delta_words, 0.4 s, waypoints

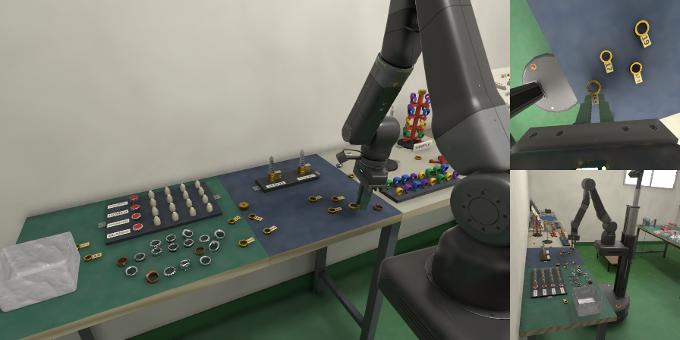R 295 515 750, -8 100 -1, -8 0 100, 13. Base. Camera 1358, -2 47 88, 100 3 0

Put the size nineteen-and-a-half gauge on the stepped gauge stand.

R left 35 up 76 away 72 ccw 6 close 13 B500500500
